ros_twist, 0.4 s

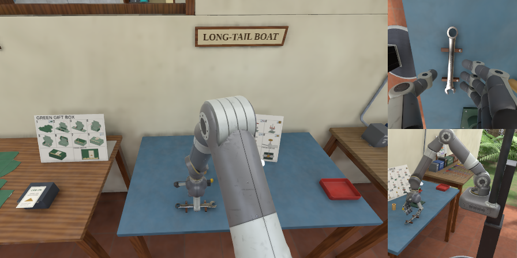R 528 127 70, 1 0 -100, 100 0 1, 53, tips 0 -48 176, 30 30 178, 0 29 178, -30 31 178. Base. Camera 26 154 928, 78 -2 -63, -3 -100 0

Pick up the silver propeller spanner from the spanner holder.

twist: {linear: {x: -0.003, y: 0.001, z: -0.006}, angular: {x: 0.00, y: 0.02, z: 0.02}}
gripper: {position: 0.032}
thumb: {thumb_x: 0.000, thumb_y: 0.032, thumb_z: 0.000}
index: {index_x: 0.000, index_y: -0.004, index_z: 0.000}
middle: {middle_x: 0.000, middle_y: -0.004, middle_z: 0.000}
ring: {ring_x: 0.000, ring_y: -0.003, ring_z: 0.000}
cmd_vel: {linear: {x: 0.000, y: 0.000}, angular: {z: 0.000}}
